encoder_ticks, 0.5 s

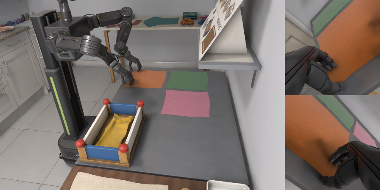R joints 100 29 -131 127 35 -69 118, 435 -85 12, 1 0 -100, 100 1 1, 32, tips 13 17 104, 18 61 105, 3 62 105, -10 60 102, -23 61 92. L joints 99 35 -130 129 32 -69 115, 437 109 12, 1 0 -100, -100 0 -1, 33, tips 13 -15 104, 18 -60 105, 3 -62 105, -11 -60 103, -23 -62 92. Torso joints 644. Base. Camera 858 -1335 713, -22 83 -52, 97 21 -7
3190,2375,563,3496,2442,1259,3392,32,13,17,104,18,61,105,3,62,105,-10,60,102,-23,61,92,3173,2444,573,3511,2414,1259,3353,33,13,-15,104,18,-60,105,3,-62,105,-11,-60,103,-23,-62,92,644,0,0,2048

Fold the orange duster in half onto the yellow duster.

3189,2374,565,3477,2450,1274,3379,18,13,23,105,18,53,105,3,54,106,-10,51,102,-24,51,92,3172,2441,576,3491,2423,1273,3341,10,13,-23,105,18,-52,105,3,-53,105,-11,-48,103,-23,-52,92,644,0,0,2048
